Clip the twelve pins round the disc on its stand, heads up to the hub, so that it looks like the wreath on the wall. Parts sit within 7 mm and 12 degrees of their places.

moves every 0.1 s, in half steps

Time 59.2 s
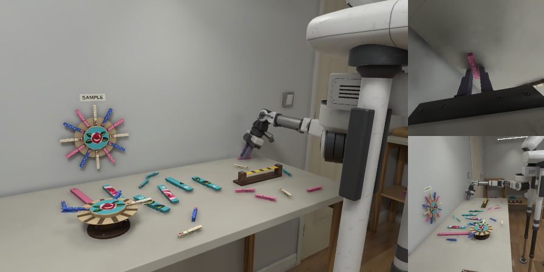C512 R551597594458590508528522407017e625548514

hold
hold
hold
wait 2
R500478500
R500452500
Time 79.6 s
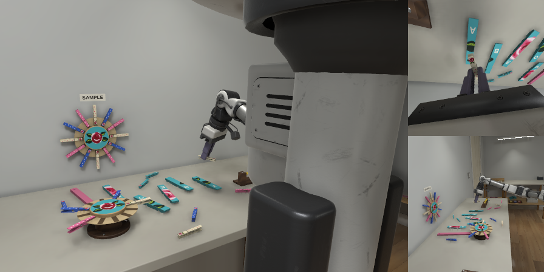C512 R502573504468593519450500414009e561548419

hold
hold
hold
hold
E490500
E466500
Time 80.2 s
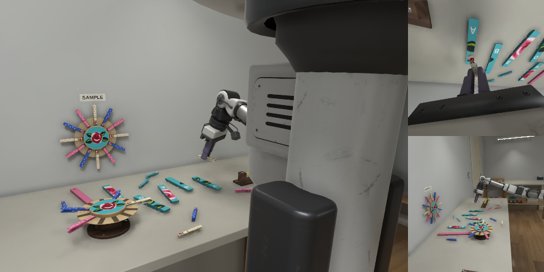C512 R502573504468593519450500414009e562548419

E432500
E399500
E378500
E374500
E389500
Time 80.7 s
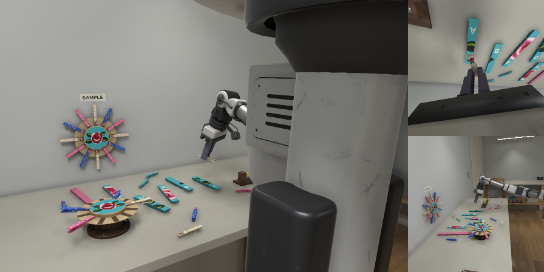C512 R502573504468593519450500414009e561548419

E421500
hold
hold
hold
hold
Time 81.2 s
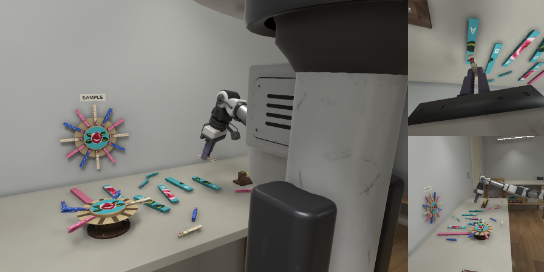C512 R502573504468593519450500414009e561548419

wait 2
R497500495500498500500
R476502473501492496500
R449502448502484492500
R428504426505478489500
R420504416508476485500
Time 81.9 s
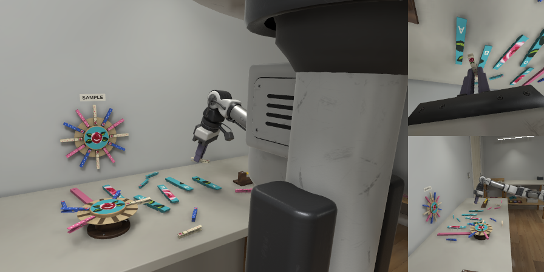C512 R494573496471594518458504409009e562550418

R416506410513474483500
R410506407517472482500
R409506404520472480500
R409506402521474483500
R409506402520474487500
